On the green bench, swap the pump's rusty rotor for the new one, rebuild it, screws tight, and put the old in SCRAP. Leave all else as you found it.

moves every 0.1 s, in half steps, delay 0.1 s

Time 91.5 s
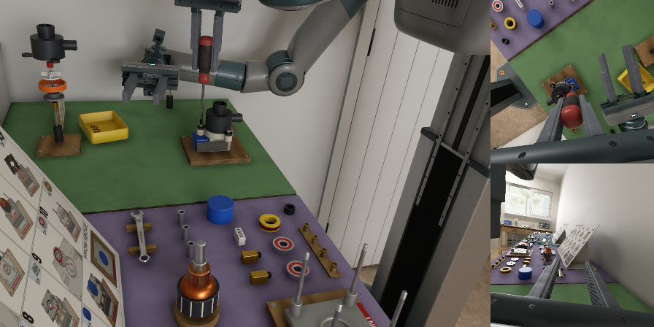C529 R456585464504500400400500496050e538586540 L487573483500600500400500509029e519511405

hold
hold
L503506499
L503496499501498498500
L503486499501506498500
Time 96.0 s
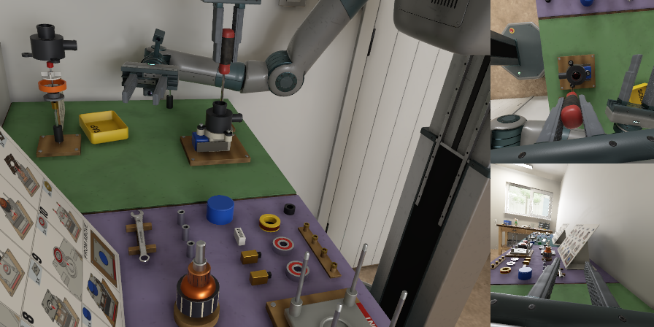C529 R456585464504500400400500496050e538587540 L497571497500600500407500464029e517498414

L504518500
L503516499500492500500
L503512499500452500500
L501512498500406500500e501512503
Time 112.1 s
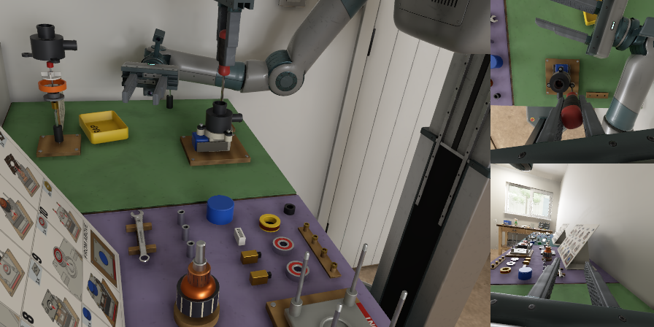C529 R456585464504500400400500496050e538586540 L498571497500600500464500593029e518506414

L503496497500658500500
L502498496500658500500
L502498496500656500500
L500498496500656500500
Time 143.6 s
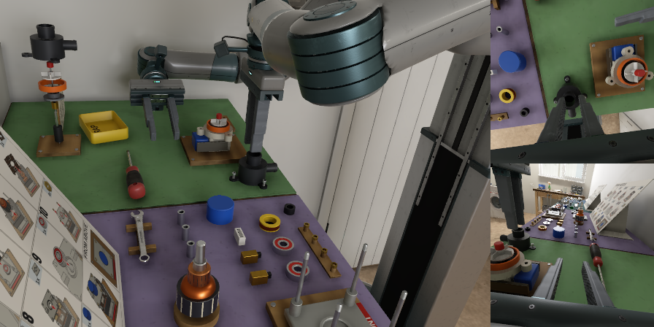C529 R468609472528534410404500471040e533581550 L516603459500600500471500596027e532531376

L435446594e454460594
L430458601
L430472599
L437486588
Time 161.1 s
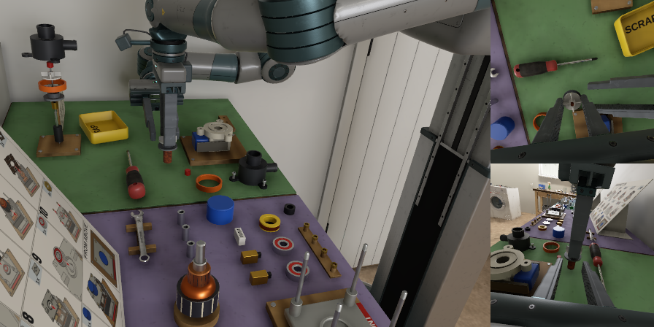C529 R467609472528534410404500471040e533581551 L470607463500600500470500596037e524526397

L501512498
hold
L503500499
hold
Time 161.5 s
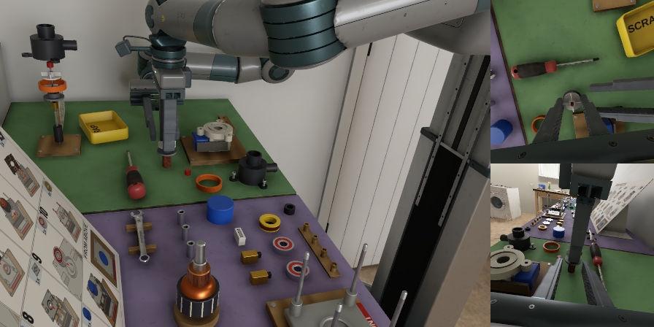C529 R468609472528534410404500471040e533581551 L470609462500600500470500596037e524527398

hold
R504514491
R506528481
R511542463
R516546450
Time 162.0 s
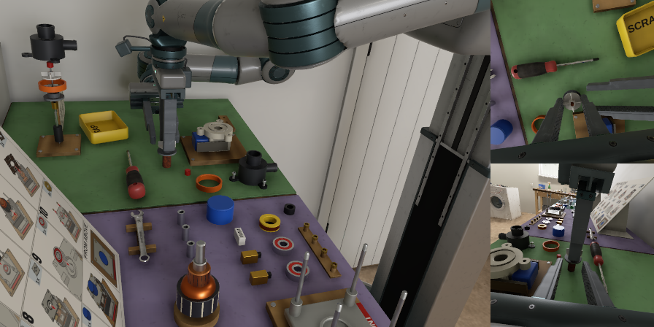C529 R468612471528534410404500471040e533581550 L470609462500600500470500596037e524527398

R518538447
R515526454
R513514464
R511508474
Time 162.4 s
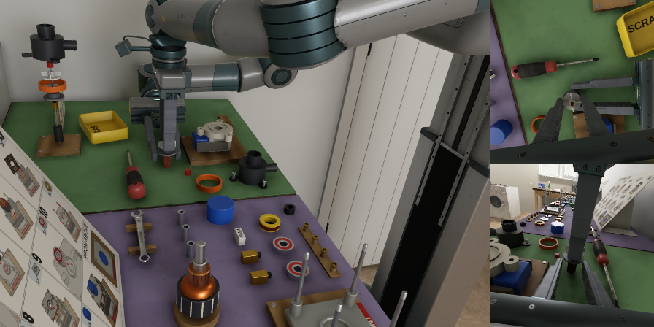C529 R470618463528534410404500470040e533583545 L470609462500600500470500596037e524527398

R509504484
hold
hold
hold
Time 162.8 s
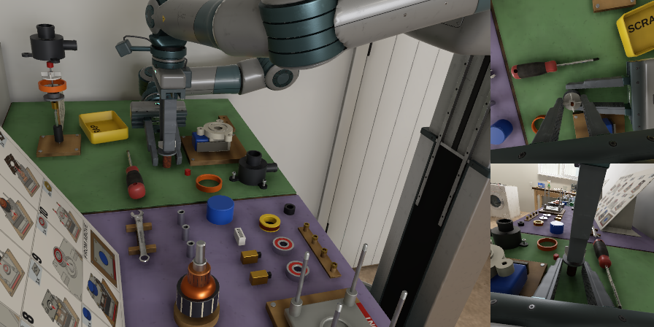C529 R471619461528534410404500471040e534584543 L470609462500600500470500596037e524527398

R503498499500500500460
hold
hold
hold
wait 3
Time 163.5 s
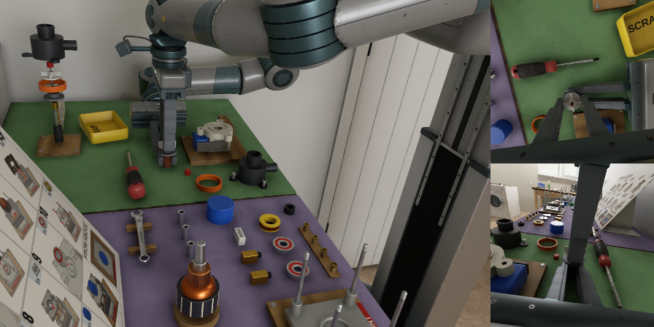C529 R471619461528534410404500471018e534584543 L470609462500600500470500596037e524527398

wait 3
L503492499e497492503
L503488499e497488501
L503482499
L503478499
L503476499
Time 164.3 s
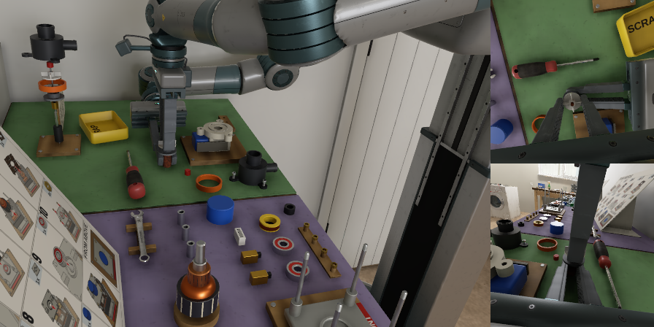C529 R471618461528533410404500470017e534583543 L470609462500600500470500596037e524526398

L503474499
L503470499
L503468499
L503462499
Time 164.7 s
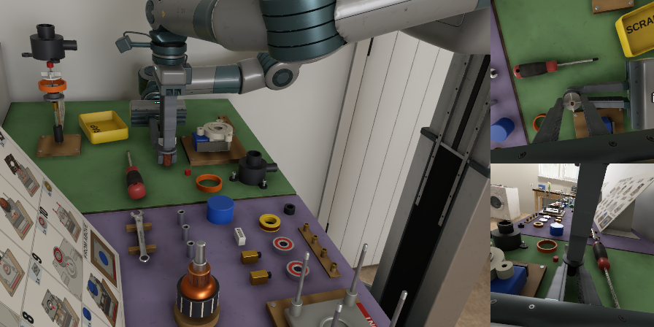C529 R470618460528532410405499470017e534583543 L470607462500600500470500596037e524525397

L503460499
L502464501
hold
hold
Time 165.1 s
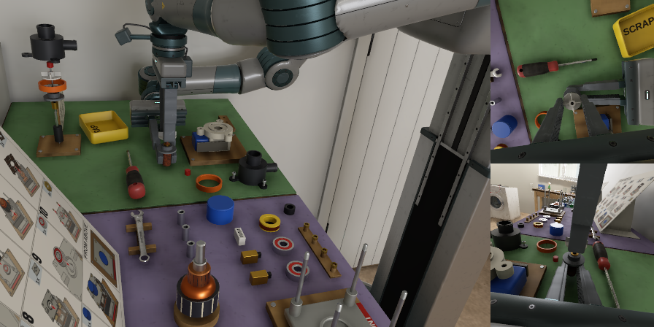C529 R470618461528533410404500471017e534583543 L470603462500600500470500596037e523523396

hold
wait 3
L503500497
hold
hold
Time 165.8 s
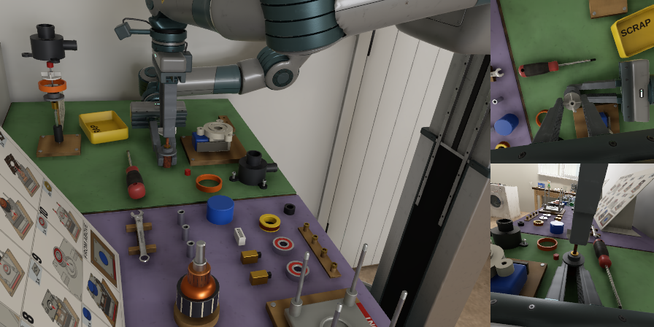C529 R471619461528534410404500471017e534583543 L470602463500600500470500596037e523522396

R503498499500500500522 L507494488
L513488473
L522494448
L529508425
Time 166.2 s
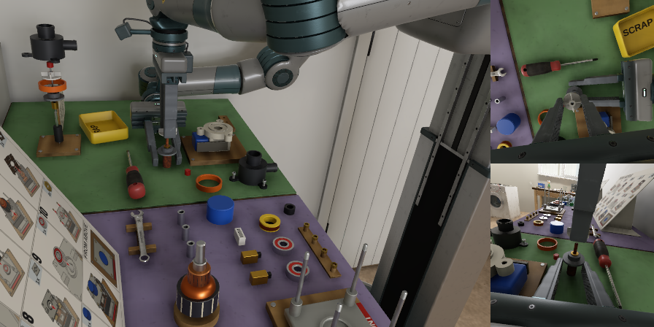C529 R470619461528534410404500471039e534583543 L471601460500600500470500596037e523522395

R503496497 L534542408e530522419
R502496501 L535572406e536536424
R498490516 L531592415e536544441
R491482537 L526594433
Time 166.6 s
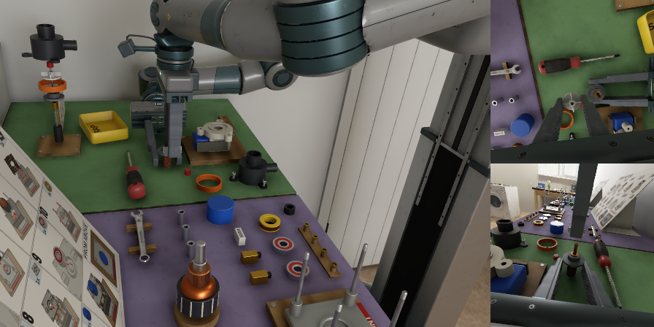C529 R471619461528534410404500471039e534584543 L475608447500600500470500596037e527525383

R483464556 L519578456
R481450566 L513560473
R482442558 L505540487
R489444543 L505526493
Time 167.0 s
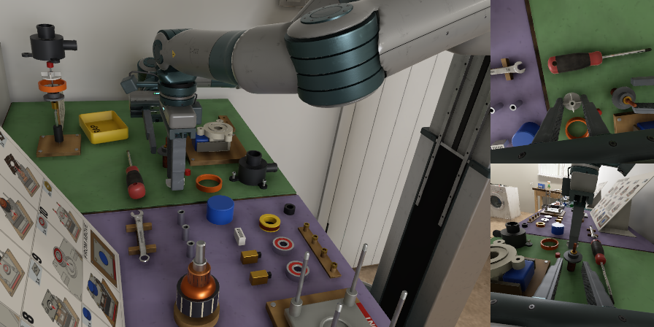C529 R468614469527534410404500471039e533582547 L478620440500600500470500596037e531532377

R494460524 L503514497
L503506499500500500515
hold
hold
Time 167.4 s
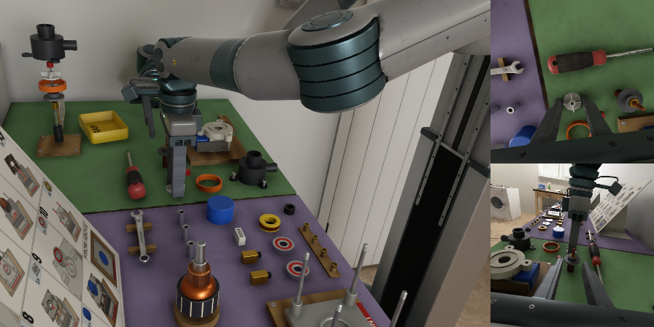C529 R467608473528534410404500471039e532581551 L478623439500600500470500596052e532533377

R503496499
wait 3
Re496500488
Re500506470
Re502512449
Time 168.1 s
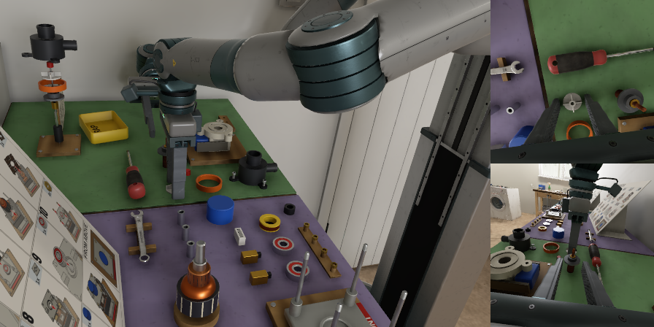C529 R467608473528534410404500471039e532581551 L478623440500600500470500596052e532534378

Re504514434
R503498497e504512428
Re500510426
Re498506428
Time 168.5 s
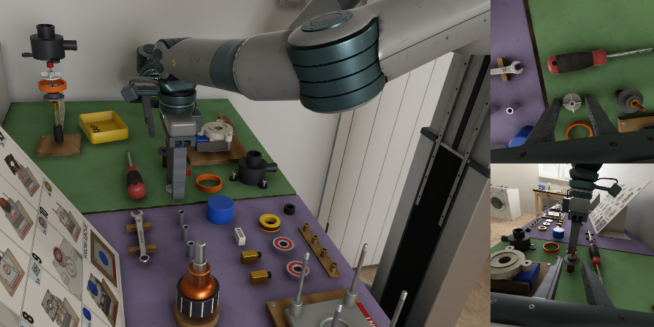C529 R467608473527534410404500471039e533583543 L478623440500600500470500596052e532534378

Re496502433
hold
hold
hold
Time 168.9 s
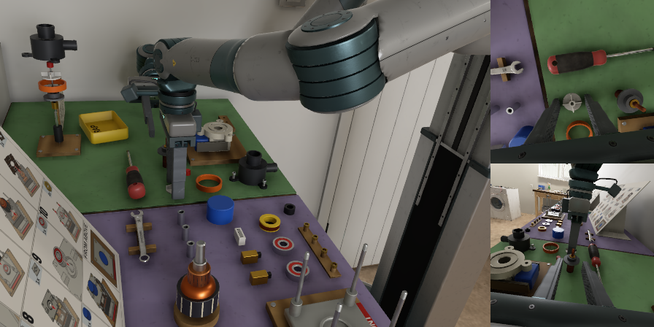C529 R467608473528533410404500471039e534584533 L478623440500600500470500596052e532534378

hold
hold
R494498510508504497482e494496515
R484498524518510494500e492494536
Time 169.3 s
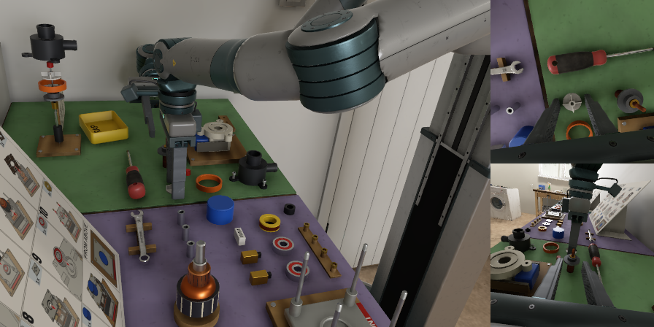C529 R467608473528534410404500471037e534584532 L478623440500600500470500596052e532534378

R469496543529520488500e490490565
R458496558538528486500e490484587
R453494571545538482500e491482594
R452494579547544481500e494482582 L503496499
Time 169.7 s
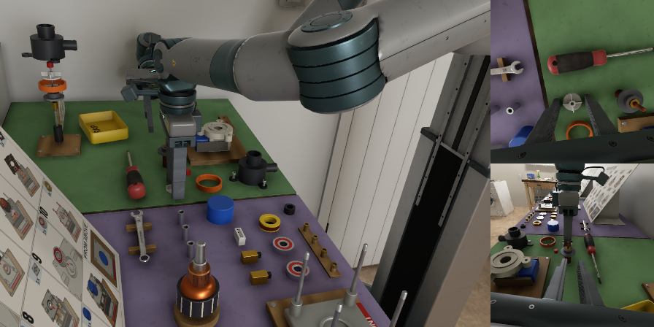C529 R462608480521546414402510481021e533583540 L478623440500600500470500596052e532534378

R454492583547548481500 L503480499
R460490585546552483500 L501462503499500502486
R466490587543556485500 L496432514
R470490587541558489500 L491412531
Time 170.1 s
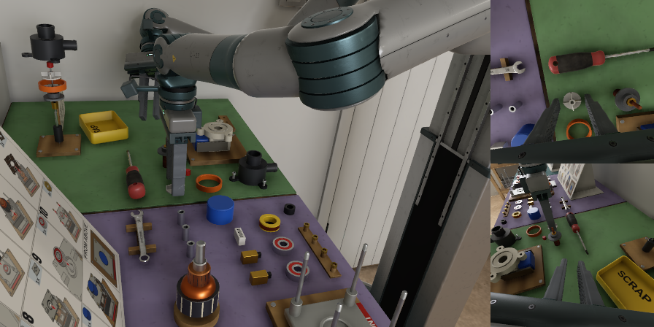C529 R455607493506565425403522511021e533581552 L478620440500600500470500595039e532533377

R473488591538562492500 L484398554e466448535
R479488591535562493500 L477400575e461448557
R485488592530566495500 L471422590e457456582
R490486591527566498500 L471450596
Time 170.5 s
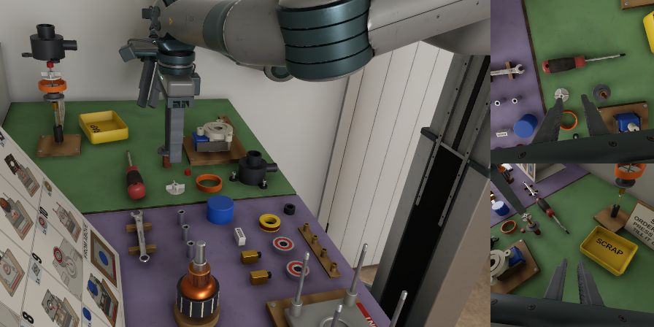C529 R450606507487580441414521546021e537582558 L475605448499600500470500596038e528525381

R499486591523568503500 L473482584
R503482592521568507500 L482502564
R510482591517570511500e561530493 L490508535502500501500
R514480590515570515500e565540460 L498506516
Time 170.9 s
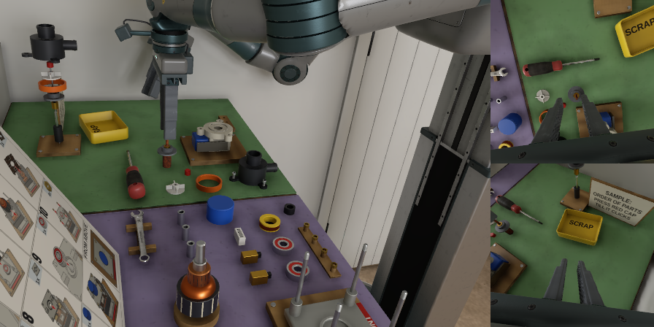C529 R450604522468586459436512576021e545585561 L471602461500600499470501596038e523522394

R522480592512570518500e572548426
R529478592509568519500e572550396
R534480590504564521500e573546379
R536482585501560522500e566538369
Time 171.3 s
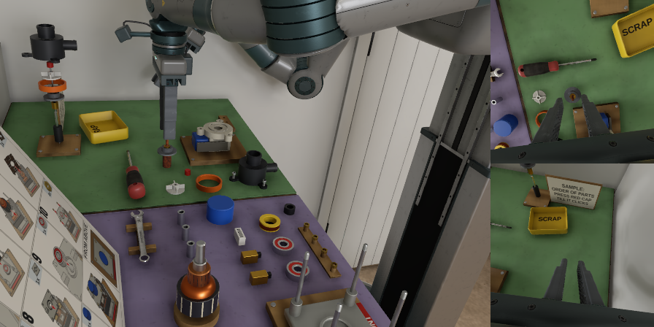C529 R453601536449583480468503595021e556592553 L470603462500600500470500596038e523523396

R533488570500550520500e552526376
R528490553502538516500e535516391
R519494532e516506424
Re505502457
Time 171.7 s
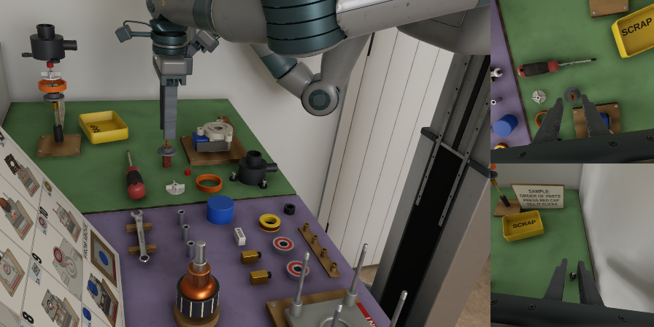C529 R457599547437577495493501600021e565597534 L470603462500600500470500596038e523523396

hold
R503498499
hold
hold
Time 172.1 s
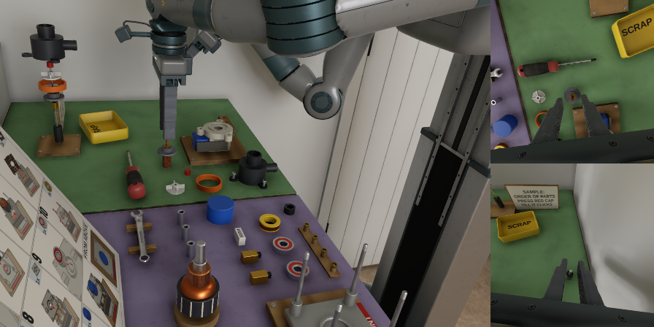C529 R458599548436577497496500600021e566597529 L470603463500600500470500596038e523523396

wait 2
R501496498
L501496498
R501496498
hold
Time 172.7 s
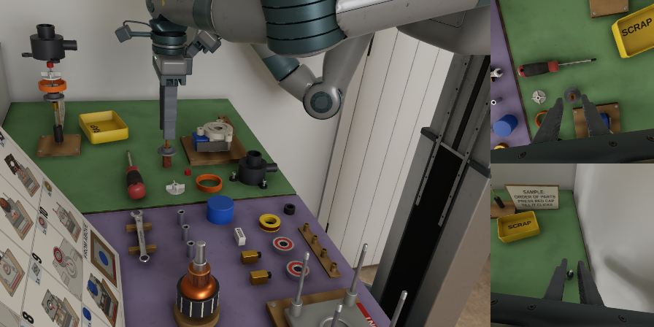C529 R458598548436577497496500600021e566597528 L470603462500600500470500596038e523523396

hold
L504516500
L504532500
L504548500
L502548501
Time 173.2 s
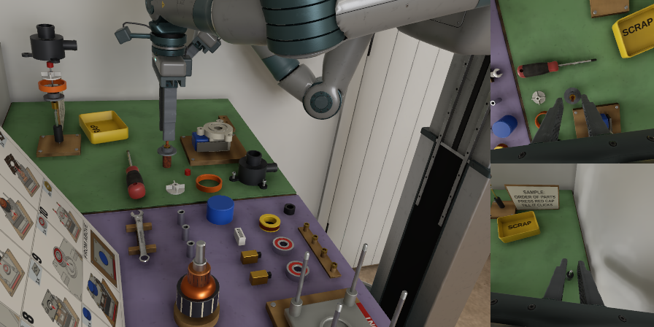C529 R458598548436577497496500600021e566597528 L470604462500600500470500596038e523524397

L503540499
L503528499
L503516499
hold
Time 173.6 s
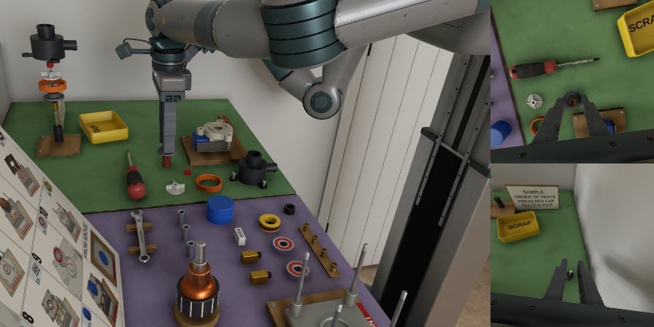C529 R458598548436577497496500600021e566597528 L470611463500600500470500596038e524528398

hold
hold
L503498499500500500462
hold
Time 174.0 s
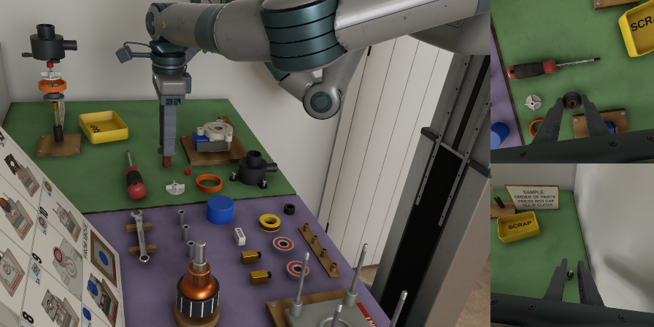C529 R458598548436577497496500600021e566597528 L470613463500600500470500596038e524529399

hold
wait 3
L503486499
L503476499
L503466499
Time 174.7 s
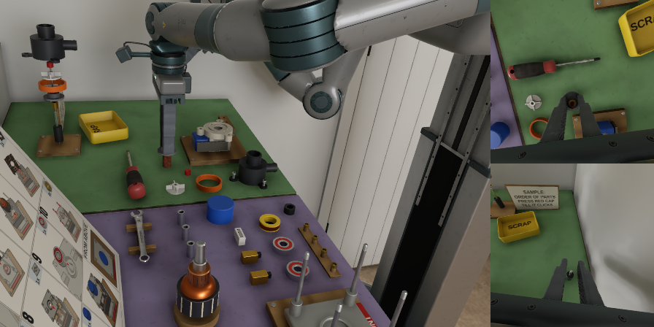C529 R458598548436577497496500600021e566597528 L470612463500600500470500596022e524529399

L503464497e493478495
L503462497e493476495
L503460499e493474497
L501456503
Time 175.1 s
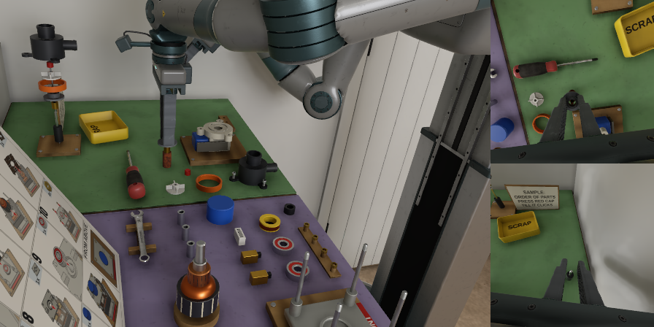C529 R458598548436577497496500600021e566597528 L470607463500600500470500596022e524526397

L502456512
L500466537
L496486561
R503498499 L494528576
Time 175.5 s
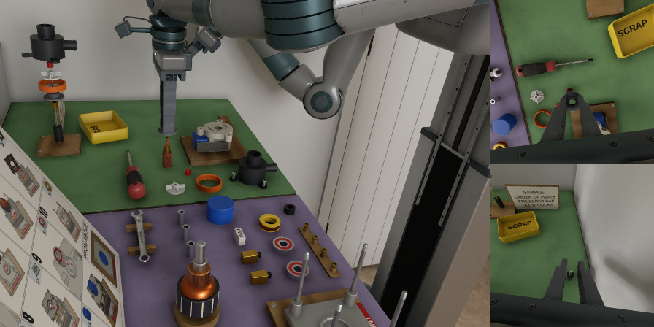C529 R458598548436577497496500600021e566597528 L470601465500600500470500596022e522522398

L494568578
L495594563
L499598545
L500580526
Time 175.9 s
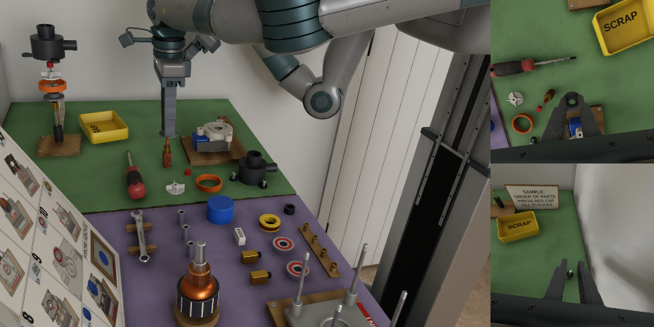C529 R458599548436577497496500600021e566597528 L468611477501600500470500596022e522527412

L501560513e511526537
L502538505
L501524503
L502514501
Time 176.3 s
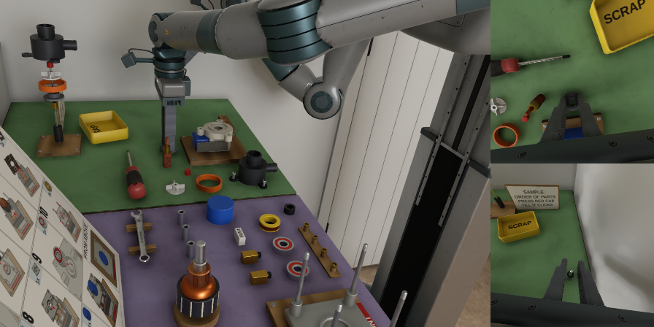C529 R458598548436577497496500600021e566597528 L468620479500600500470500596022e524532418

L503506499500500500515
hold
hold
hold
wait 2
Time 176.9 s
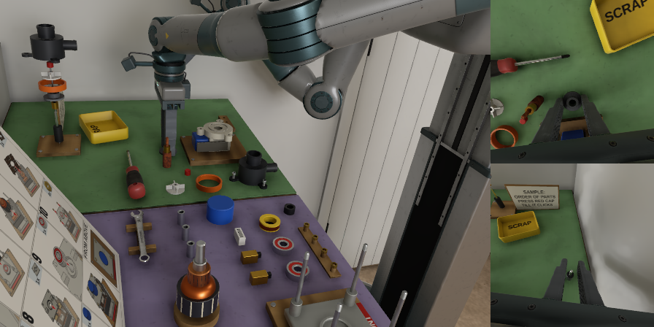C529 R458598548436577497496500600021e566597528 L468622480500600500470500596037e525533419

L503482499
L503464497500500500490
L504436491
L503414482
L506400466
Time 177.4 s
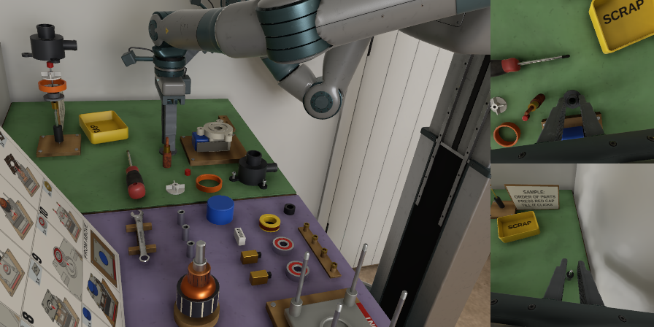C529 R458599548436577497496500600021e566597528 L468618479500600500470500596027e524531418

L508398449e486448429
L510422430e494458417
L512450420e501472416
L513484427
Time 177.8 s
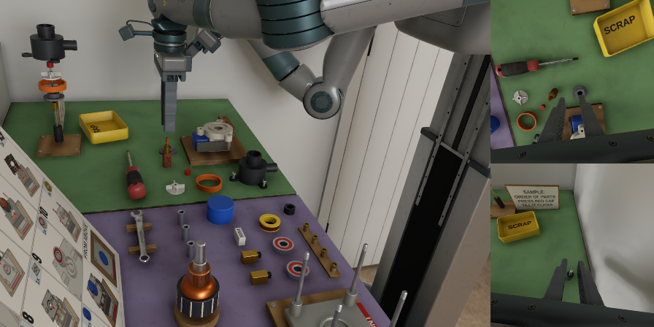C529 R458599548436577497496500600021e566597528 L469603473499600500470500596027e522523407

L511502444
L508508466
L505506483
hold
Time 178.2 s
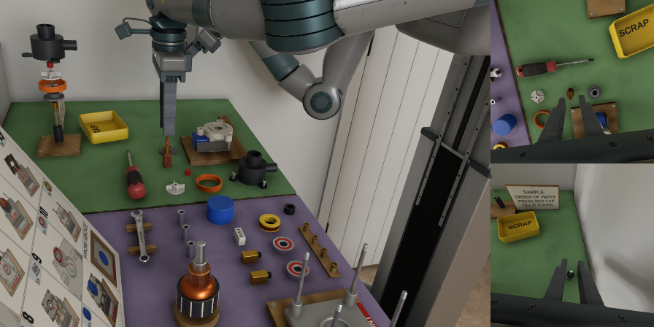C529 R458598548436577497496500600021e566597528 L470602463500600500470500596027e523523397

hold
hold
L503514497
L503530499
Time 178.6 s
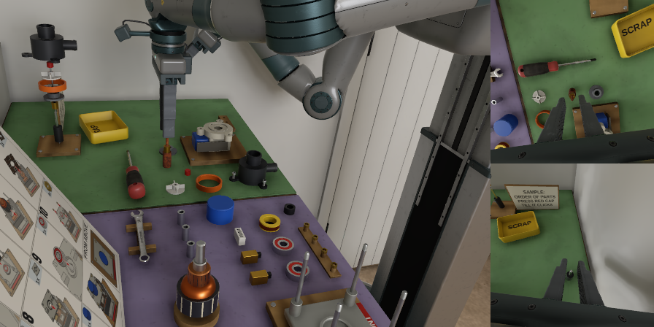C529 R458598548436577497496500600021e566597528 L470602463500600500470500596027e523523397

L503544499
L503544499
L503538499
L503526499
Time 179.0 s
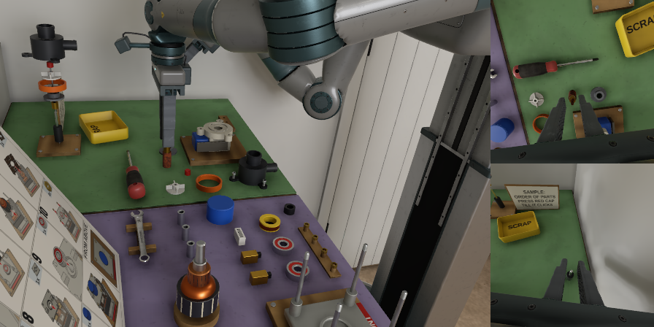C529 R458599548436577497496500600021e566597528 L470609462500600500470500596027e524526398

L503514499
L503506499
hold
hold
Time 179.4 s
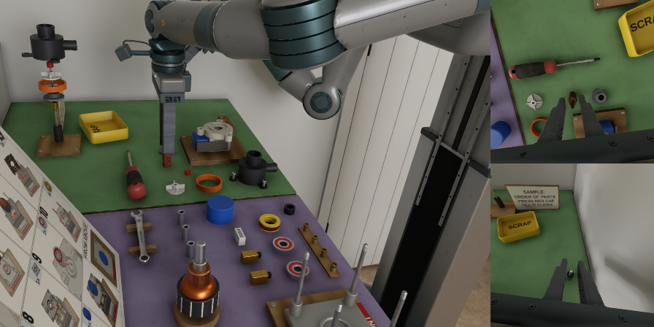C529 R458598548436577497496500600021e566597528 L470612462500600500470500596027e524528399

L503498499500500500472
hold
hold
hold
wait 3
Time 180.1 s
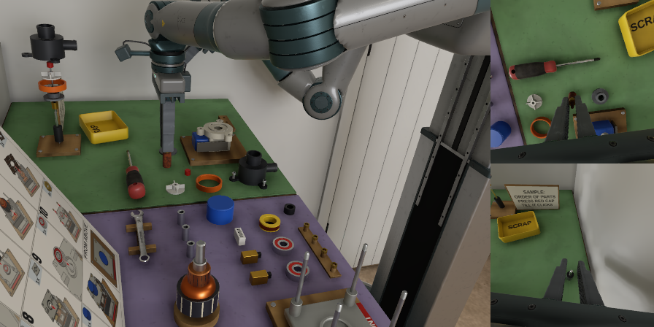C529 R458598548436577497496500600021e566597528 L470612462500600500470500596013e524528399

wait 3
R503514499e503498477
R502532501e507498457
R502544501e508498438
R503546499e506496433
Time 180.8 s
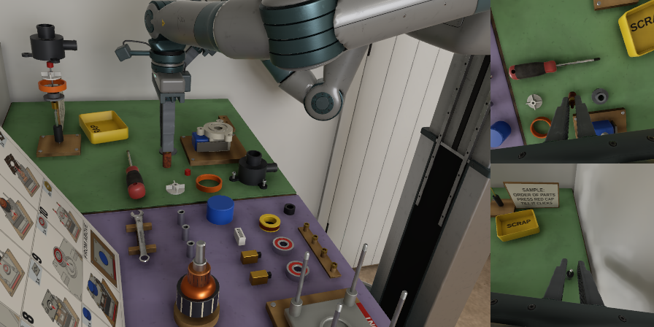C529 R458601548436577497496500600021e566597526 L470612462500600500470500596012e524528399

R503538499e503496441
R503530499e501494451
R503518499e500496470
R504508500500502500500
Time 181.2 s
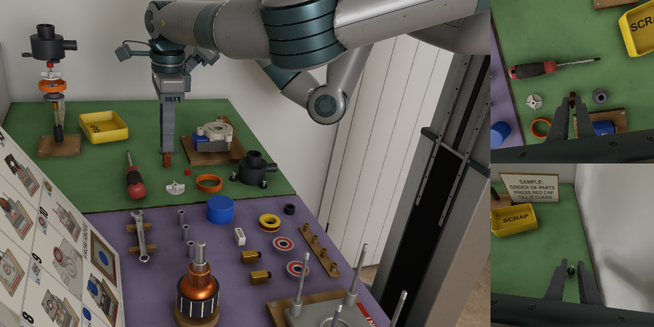C529 R458608548436577497496500600021e567597517 L470612462500600500470500596012e524528399

hold
R503498499
hold
R501498498500500500478
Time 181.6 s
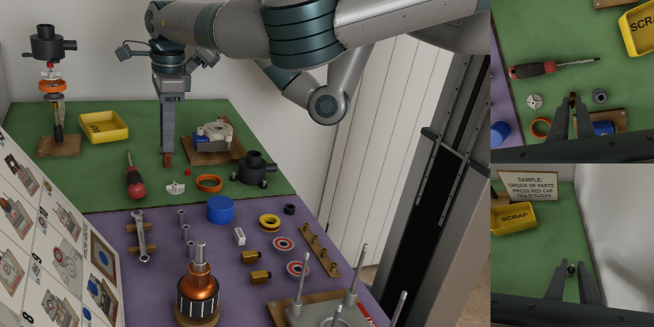C529 R458609548436577498496500600021e568597515 L470612462500600500470500596012e524528399

hold
R503496499
hold
hold
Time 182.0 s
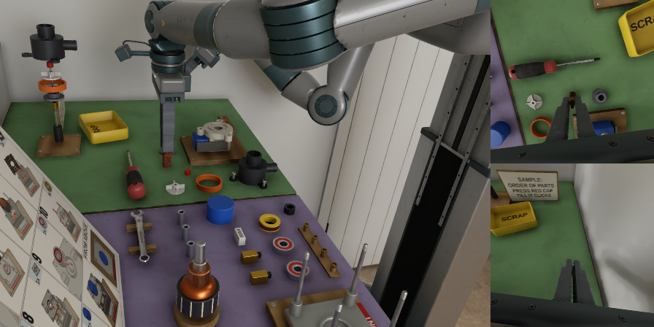C529 R458609548436577497496500600004e567597515 L470612462500600500470500596012e524528399

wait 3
L503488499
R503494499 L503476499
R503478499 L503466499
R504460495500498500500 L503464499
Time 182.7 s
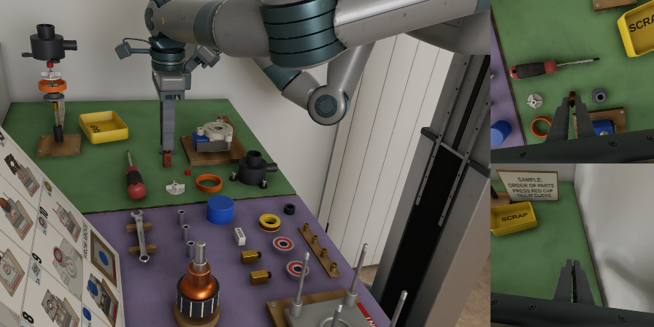C529 R458608548436577497496500600004e567597515 L470610463500600500471500596012e524528399

R514448478502488496500 L503462497
R527446455503478493500 L503462497
R545454428505462489500e485500520 L507464494e494476489
R558462407505452487500e493502523 L515466491
